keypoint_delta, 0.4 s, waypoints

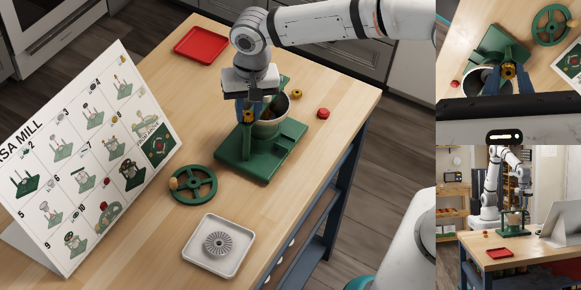R 60 939 867, 0 100 0, -99 0 -14, 26. Base. Camera 1116, 0 77 64, 100 0 0

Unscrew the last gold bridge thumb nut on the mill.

R501500499469500525527501478 B500500500
